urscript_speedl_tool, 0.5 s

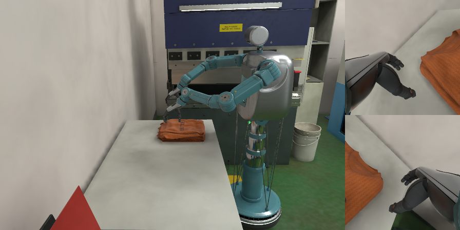R -10 625 1973, 0 100 0, -100 0 4, 76, tips 15 1 124, 21 92 125, 4 92 125. L -16 625 1599, 0 100 0, 100 0 -4, 76, tips 15 -2 124, 21 -92 125, 4 -92 125. Base. Camera 811, -1 34 94, 100 3 0

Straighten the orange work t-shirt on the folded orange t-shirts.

speedl(in_tool([0.000, 0.000, 0.105, 0.00, 0.00, 0.00]), a=5) # right
rq_move(53) # right
set_thumb([0.000, 0.000, 0.000]) # right
set_index([0.000, 0.000, 0.000]) # right
set_middle([0.000, 0.000, 0.000]) # right
speedl(in_tool([-0.001, 0.000, 0.106, 0.00, 0.00, 0.00]), a=5) # left
rq_move(53) # left
set_thumb([0.000, 0.000, 0.000]) # left
set_index([0.000, 0.000, 0.000]) # left
set_middle([0.000, 0.000, 0.000]) # left
set_base([0.000, 0.000, 0.000])
